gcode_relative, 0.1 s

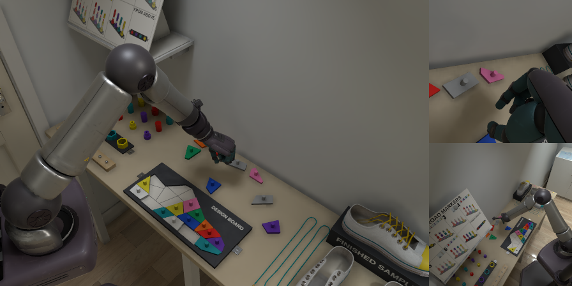R 591 154 87, 0 0 -100, 88 -48 0, 11, tips 15 29 124, 15 65 126, 6 44 74, -10 40 66, -22 39 60. Camera 208 -582 955, 31 65 -69, 90 -43 1

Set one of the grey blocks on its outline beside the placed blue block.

G91 G1 X17.6 Y6.3 Z-9.4 A0.2 B-0.1 C-0.4 S10.4
